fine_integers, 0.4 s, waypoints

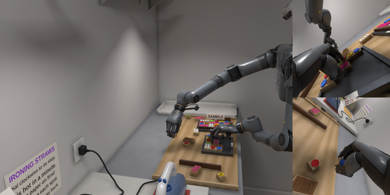R 645 50 86, 11 -4 -99, 32 95 0, 27, tips 17 26 123, 26 70 124, 6 69 124, -13 42 56. L 411 -11 51, 48 3 -87, -87 -4 -49, 37, tips 17 -20 124, 26 -73 124, 6 -73 125, -13 -40 66. Base. Camera 280 1515 709, 33 -91 -26, -94 -33 -3
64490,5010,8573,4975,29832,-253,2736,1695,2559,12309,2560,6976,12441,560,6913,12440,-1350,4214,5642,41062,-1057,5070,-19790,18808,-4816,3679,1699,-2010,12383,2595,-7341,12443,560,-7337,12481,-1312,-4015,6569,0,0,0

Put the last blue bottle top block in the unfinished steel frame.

64507,5037,9096,4967,29850,-259,1284,1766,3417,12113,2567,6446,12342,560,6505,12344,-1337,4218,5633,42510,-844,5087,-19811,18818,-4809,3620,1712,-2029,12384,2595,-7244,12442,560,-7304,12478,-1334,-4024,6556,4,0,-5
